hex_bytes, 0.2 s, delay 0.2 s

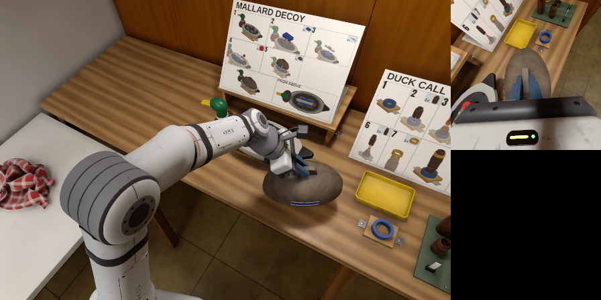R 143 708 449, 62 79 -2, -4 0 -100, 13. Base. Camera 900, -7 80 59, 100 9 0

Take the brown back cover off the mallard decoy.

6F1807962800800800F08800800800
